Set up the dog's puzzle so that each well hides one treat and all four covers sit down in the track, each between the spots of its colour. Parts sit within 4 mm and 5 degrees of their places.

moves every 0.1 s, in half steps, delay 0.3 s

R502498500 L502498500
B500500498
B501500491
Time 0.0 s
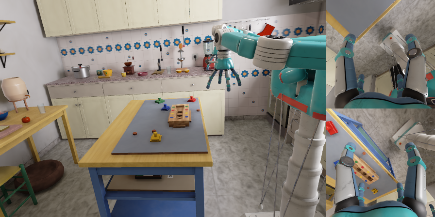C520 R585552566501600500499500400126t500427623i572500623m500572623r428500623e638510612 L568558479500600500501500600126t500573623i573500623m500427623r427500623e584517409

B503500481
B505499471
R504496502 L502496502 B506498463
B507497457
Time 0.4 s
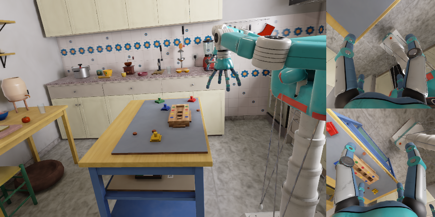C520 R587552567501600500497500400126t500427623i572500623m500572623r428500623e641510613 L568558481500600500503500600126t500573623i573500623m500427623r427500623e582518411

R500498502 L500498502 B508496452
B509494446
B510492442
B511490441
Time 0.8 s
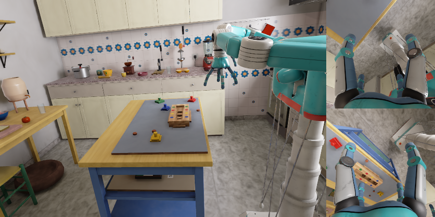C520 R598551577501600500483500401126t500427623i572500623m500572623r428500623e658510614 L567558494500600500517500599126t500573623i573500623m500427623r427500623e572517423

B512488441
R500498500 B513486437
B514484437
B514481442
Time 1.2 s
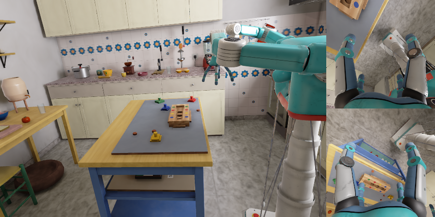C520 R618551589501600500462500407126t500427623i572500623m500572623r428500623e685510612 L570558515501600500538500593126t500573623i573500623m500427623r427500623e558517445

L500498500 B515478442
B516476442
B517474444
B517472447
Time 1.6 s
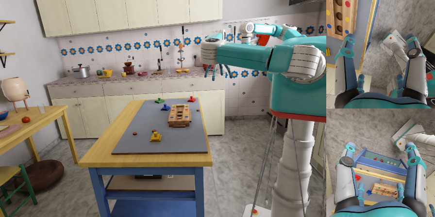C520 R643551597501600500440500420126t500427623i572500623m500572623r428500623e713510603 L578558537501600500560500580126t500573623i573500623m500427623r427500623e549517472

B516470450
R500498500 B515468455
B513466461
B512464467
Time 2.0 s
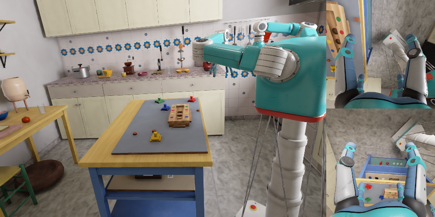C520 R665551600500600499424500435126t500427623i572500623m500572623r428500623e735510590 L588558556501600500576500565126t500573623i573500623m500427623r427500623e545517499

L500498500 B510462475
B508461483
B506459491
R500498500 B505458500
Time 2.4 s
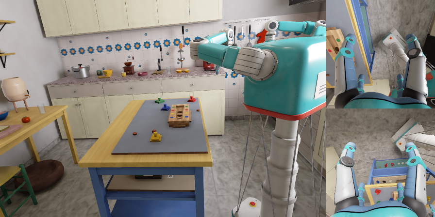C520 R680552599500600499414500449126t500427623i572500623m500572623r428500623e748510578 L598558569501600500586500551126t500573623i573500623m500427623r427500623e546517519

B503457508
R500496498 L500496496
hold
hold
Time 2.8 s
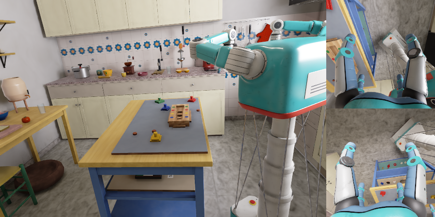C520 R685552600500600499411500454126t500427623i572500623m500572623r428500623e751510574 L601558574500600500589500546126t500573623i573500623m500427623r427500623e547517527

hold
hold
hold
hold
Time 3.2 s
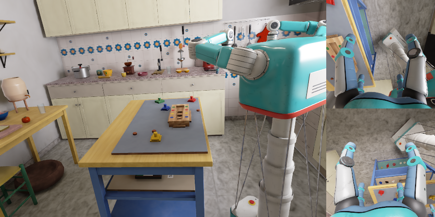C520 R682551601500600499413500451126t500427623i572500623m500572623r428500623e748510577 L598558572501600500587500549126t500573623i573500623m500427623r427500623e545517524

hold
hold
L500498500
B500500500
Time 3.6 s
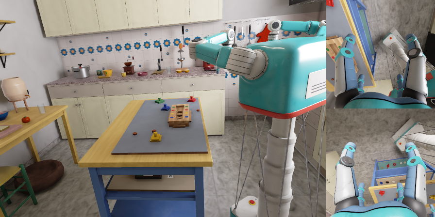C520 R683551600500600499412500452126t500427623i572500623m500572623r428500623e750510576 L599558572500600500588500548126t500573623i573500623m500427623r427500623e546517525

Li505500498r495500498
Li512500494r488500494
R504496496 L502496496i516500491r484500491
Li514500492r486500492
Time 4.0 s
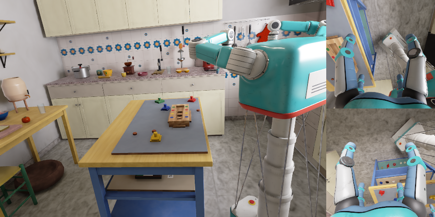C520 R682552601501600499413500452126t500427623i572500623m500572623r428500623e749510577 L599558573501600500588500548126t500573623i573500623m500427623r427500623e546517525

R502498498 Li511500492r489500492
Li510500492r490500492
Li505500496r495500496
hold
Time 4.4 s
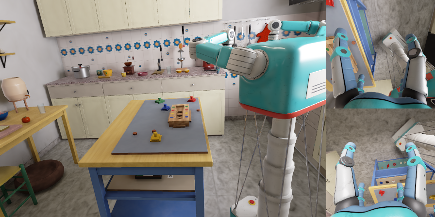C520 R683551600500600499412500452126t500427623i572500623m500572623r428500623e749510576 L599558573501600500588500548126t500573623i590500614m500427623r410500614e546517525

L502490498t500494500i504500497m500506500r496500497
R498496498 L498476498t500488500m500512500
L488474499t500488500m500512500e493474493
L468508501t500490500m500511500e475488486
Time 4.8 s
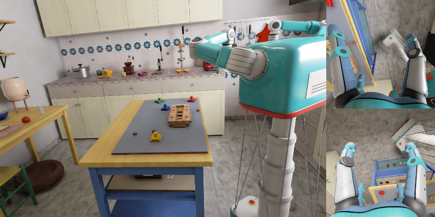C520 R683551600500600499412500452126t500427623i572500623m500572623r428500623e750510576 L599558573501600500588500548126t500572623i594500610m500428623r406500610e546517525

R502498498 L452546500t500493500m500511500e463516485
L446566501t500495500m500511500
R500498500 L450568502t500495500m500511500
L454568502t500495500m500511500
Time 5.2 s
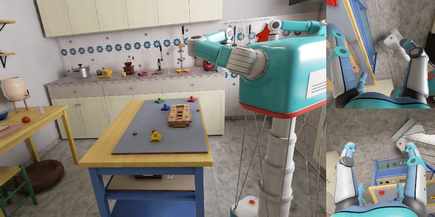C520 R683551600500600499412500452126t500427623i572500623m500572623r428500623e750510576 L593560573500600500588500548102t500558624i595500610m500443624r405500610e541516522

L454568500t500493500m500511500
L452568500t500492500m500512500
L450568500t500492500m500512500
L452568500t500492500m500512500
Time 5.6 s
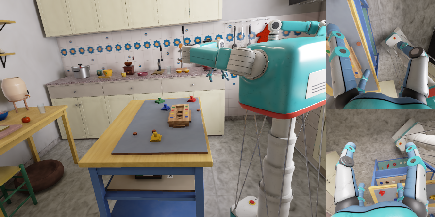C520 R683551600500600499412500452126t500427623i572500623m500572623r428500623e749510576 L582576574501600500588500548083t500551624i595500610m500455624r405500610e534525519

L452568502t500493500m500511500
L452566502t500489500m500506500
L452566500t500488500m500505500
L450568500t500487500
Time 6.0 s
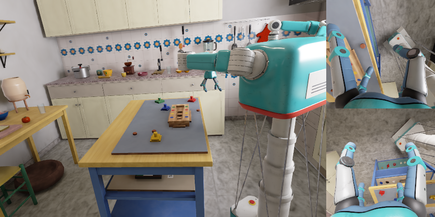C520 R683551600500600499412500452126t500427623i572500623m500572623r428500623e749510576 L571591574501600500588499548060t500542624i595500610m500468624r405500610e529533515

L452566500t500495498i501500499m500509497r499500499
L454564500t500500499m500501500
L458556502500502502500t500498500i502500498r498500498
L470536501m500497501
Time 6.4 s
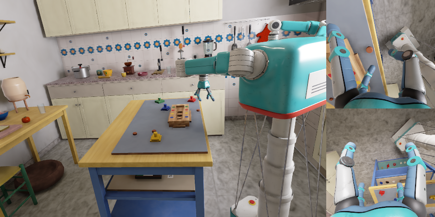C520 R683551600500600499412500452126t500427623i572500623m500572623r428500623e749510576 L560607575501600500588499548042t500529623i595500610m500474623r405500610e526541512

L484522499
L494510501
L500504498
L502500498
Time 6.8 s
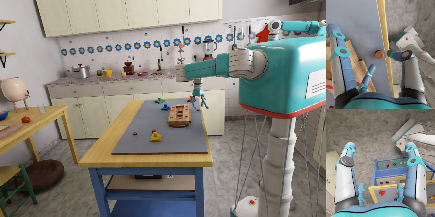C520 R683551600500600499412500452126t500427623i572500623m500572623r428500623e750510576 L553617576500600500588500548040t500527623i594500610m500474623r406500610e525546511

hold
hold
hold
hold
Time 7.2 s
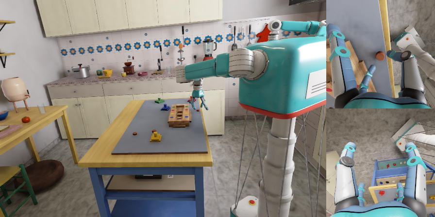C520 R683551600500600499412500452126t500427623i572500623m500572623r428500623e749510576 L553618575500600500588500548040t500527623i594500610m500474623r406500610e525547511

hold
L502494498
hold
hold
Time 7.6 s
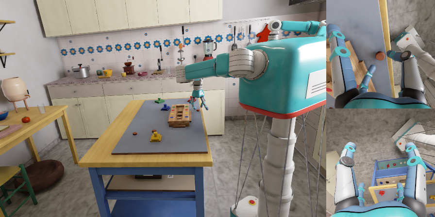C520 R683552600500600499412500452126t500427623i572500623m500572623r428500623e749510576 L553618576500600500588500548040t500527623i594500610m500474623r406500610e525547511

hold
hold
L500500502
L498504502t500499500m500501500
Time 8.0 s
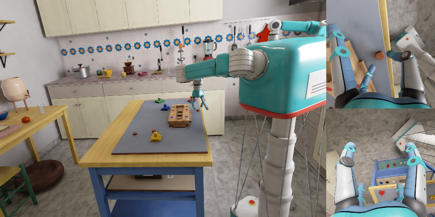C520 R683552600500600499412500452126t500427623i572500623m500572623r428500623e749510576 L553617575500600500588500548040t500527623i594500610m500474623r406500610e525546510

L500508500
L500510500
L500508500t500499500
L500508498
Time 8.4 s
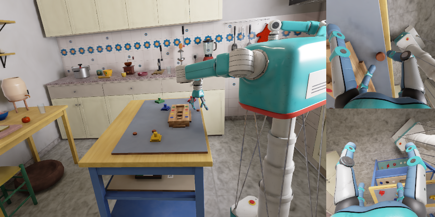C520 R683552600500600499412500452126t500427623i572500623m500572623r428500623e749510576 L553619576500600500588500548039t500526623i594500610m500474623r406500610e526547511

L500508498
L502508498
L502508498
L500508498
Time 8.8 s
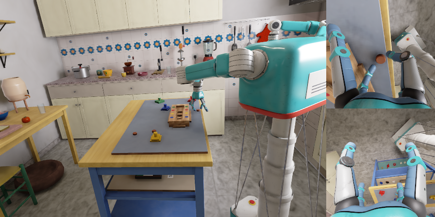C520 R683552600500600499412500452126t500427623i572500623m500572623r428500623e750510576 L553621576500600500588500548038t500525623i594500610m500474623r406500610e526549511

L500508500
L502496500
hold
hold
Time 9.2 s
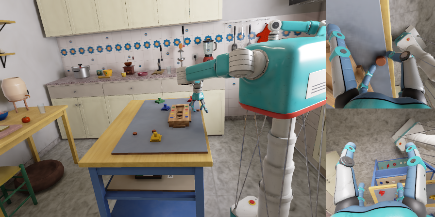C520 R683551600500600499412500452126t500427623i572500623m500572623r428500623e750510576 L553623576500600500588500548037t500525623i594500610m500475623r406500610e527549511

hold
hold
L500498498
Lt500499500i502500498m500501500r498500498
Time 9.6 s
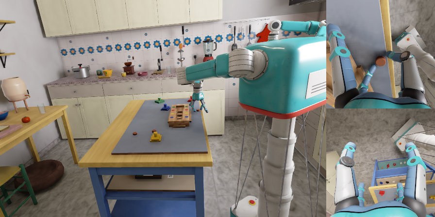C520 R683552600500600499412500452126t500427623i572500623m500572623r428500623e750510576 L553622576500600500588500548038t500525623i594500610m500474623r406500610e527549511

L500496496t500496498i500500499m500506498r500500499
L499496494i499500501r501500501
Lt500496499i498500502r502500502
Lt500501501i503500497m500499501r497500497
Lt500493502m500506502
Lt500491501m500509501
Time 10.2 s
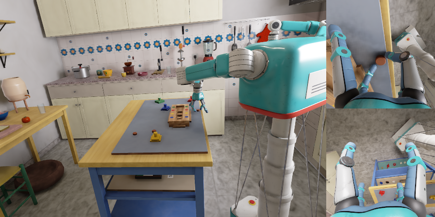C520 R683551600500600499412500452126t500427623i572500623m500572623r428500623e750510576 L553622575500600500588500548030t500522622i592500612m500479622r408500612e526549511

Lm500508500
Lt500496498i503500498m500506497r497500498
Li501500499r499500499
Li499500500r501500500
